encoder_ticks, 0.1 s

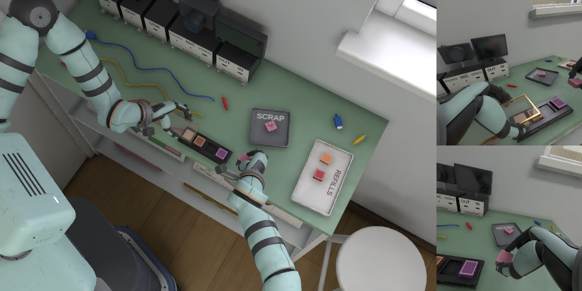R joints 84 64 -85 110 53 -42 117, 565 -96 860, 2 54 -84, 100 -4 -1, 12, tips 13 22 104, 13 55 106, 6 38 53. L joints 125 48 -136 127 25 -57 -161, 503 80 864, 17 -56 -81, -96 -29 0, 45, tips 13 -9 104, 18 -67 105, 4 -67 105. Torso joints 183. Camera 245 -338 1989, 24 26 -93, 74 -67 0
3007,2775,1079,3303,2646,1569,3376,12,13,22,104,13,55,106,6,38,53,3465,2598,499,3497,2329,1398,215,45,13,-9,104,18,-67,105,4,-67,105,183

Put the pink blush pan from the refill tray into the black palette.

3053,2750,1032,3277,2701,1660,3246,0,14,34,102,15,44,102,6,38,53,3466,2598,499,3498,2329,1399,215,30,14,-30,101,18,-54,103,4,-58,102,183
